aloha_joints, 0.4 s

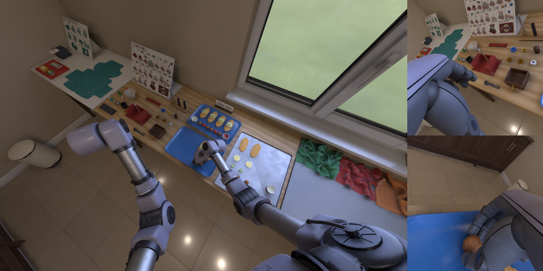R joints 17 -5 66 32 -77 -83, 477 -128 25, 0 0 -100, 20 98 0, 25, tips 14 26 124, 22 66 125, 5 67 125, -12 41 61, -27 38 55. L joints 37 -18 97 -18 -96 -2, 608 166 390, 0 0 -100, -100 0 0, 96, tips 15 12 123, 26 -105 124, 5 -106 125, -16 -106 122, -40 -102 103. Torso joints 758. Base. Camera 219 -28 913, 44 -20 -88, -42 -91 0
[0.642, -0.315, 1.687, -0.317, -1.678, -0.036, 1.00, 0.015, 0.012, 0.123, 0.026, -0.105, 0.124, 0.005, -0.106, 0.125, -0.016, -0.106, 0.122, -0.040, -0.102, 0.103, 0.300, -0.082, 1.159, 0.563, -1.342, -1.448, 0.26, 0.014, 0.026, 0.124, 0.022, 0.066, 0.125, 0.005, 0.067, 0.125, -0.012, 0.041, 0.061, -0.027, 0.038, 0.055, 0.758, 0.000, 0.000, 0.000]

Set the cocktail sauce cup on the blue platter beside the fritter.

[0.642, -0.316, 1.687, -0.317, -1.678, -0.036, 1.00, 0.015, 0.012, 0.123, 0.026, -0.105, 0.124, 0.005, -0.106, 0.125, -0.016, -0.106, 0.122, -0.040, -0.102, 0.103, 0.292, -0.084, 1.192, 0.558, -1.364, -1.433, 0.54, 0.015, 0.012, 0.124, 0.023, 0.082, 0.126, 0.005, 0.082, 0.125, -0.012, 0.040, 0.065, -0.027, 0.037, 0.059, 0.758, 0.000, 0.000, 0.000]
